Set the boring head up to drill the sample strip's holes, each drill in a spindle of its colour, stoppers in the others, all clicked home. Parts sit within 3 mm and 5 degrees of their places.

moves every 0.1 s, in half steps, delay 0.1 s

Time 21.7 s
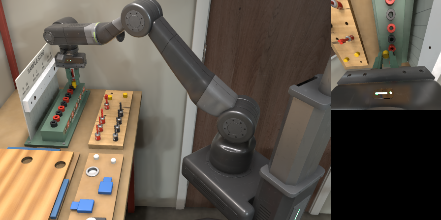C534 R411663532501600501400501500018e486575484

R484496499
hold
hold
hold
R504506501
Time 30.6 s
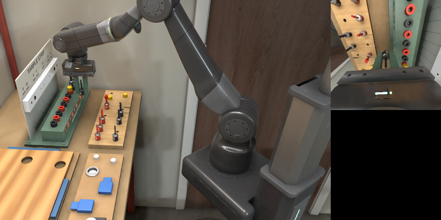C534 R424660512501600500400501500018e496560473

R431502551
R451506536
R472512522
R490506509
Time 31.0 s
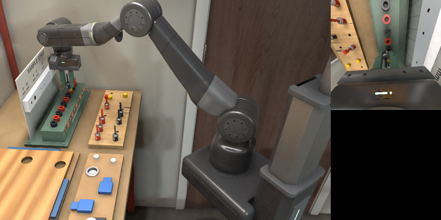C534 R409662523500600500400500500018e485573480

hold
R502498498
hold
hold
hold
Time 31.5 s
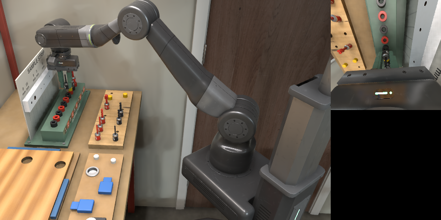C534 R407663524500600500400500500018e484575480

R504496499
hold
hold
hold
R502506498
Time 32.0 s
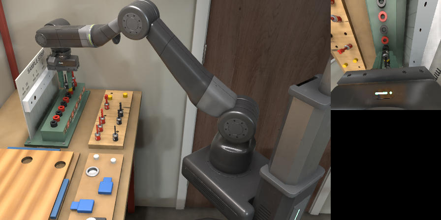C534 R407663524500600500400500500018e484575480

R504514499
R504518499
R502516500
R502520500
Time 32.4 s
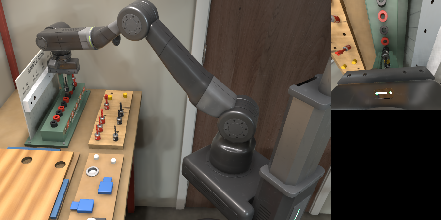C534 R407666524500600500400500500018e483576480

R502524498
R504524499
R502526498
R502528498
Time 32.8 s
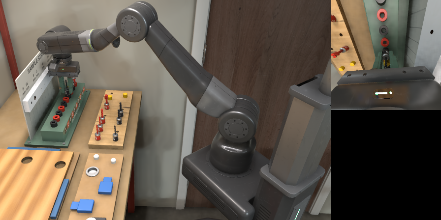C534 R407669524500600500400500500018e482577481

R504526499
R504516499
R504506499
R504498499
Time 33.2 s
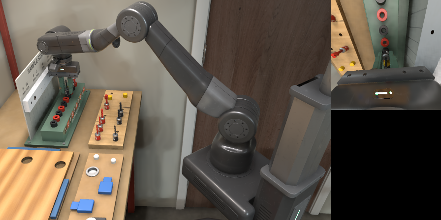C534 R407669524500600500400500500018e482577481

R502492498
hold
hold
R502492498500500500517
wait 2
